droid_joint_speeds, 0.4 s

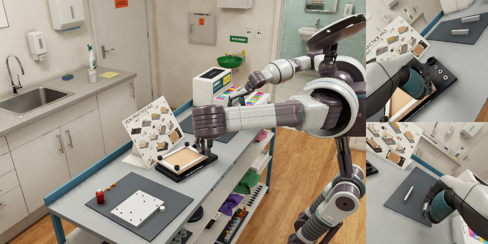R joints 97 71 -94 128 -135 66 -109, 598 -279 164, 0 1 -100, 100 -5 0, 24, tips 21 35 153, 30 80 155, 6 80 154. L joints 114 51 -125 123 38 -45 73, 605 134 86, 1 2 -100, -91 42 0, 16, tips 23 -41 153, 34 -77 154, 9 -78 154. Torso joints 530. Base. Camera -115 1495 1023, 48 -76 -44, -85 -52 -3

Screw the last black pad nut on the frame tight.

[-0.01, 0.00, -0.01, 0.00, -0.01, 0.00, 0.00, 0.79, 0.000, 0.000, 0.000, 0.000, 0.000, 0.000, 0.000, 0.000, 0.000, 0.19, -0.04, -0.25, -0.19, 0.72, 0.67, -1.25, 0.99, 0.000, 0.002, 0.000, 0.000, 0.000, 0.000, 0.000, 0.000, 0.000, 0.003, 0.000, 0.000, 0.000]
